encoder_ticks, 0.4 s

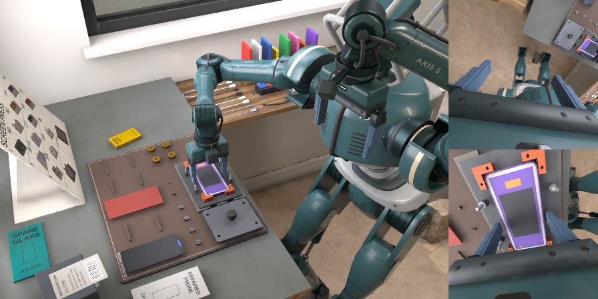R joints 73 59 -73 120 -96 96 -21, 391 -239 44, 0 1 -100, -98 18 0, 81. L joints 157 32 -113 83 143 -113 50, 347 177 436, 0 0 -100, 0 -100 0, 110. Torso joints 352. Base. Camera 879 600 936, -42 -65 -64, -83 55 -2
2879,2721,1217,3409,953,3139,1815,81,3831,2412,761,2994,3676,768,2621,110,352,0,0,2048

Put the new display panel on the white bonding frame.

2909,2719,1239,3411,989,3174,1820,81,3831,2412,760,2993,3676,768,2621,110,352,0,0,2048
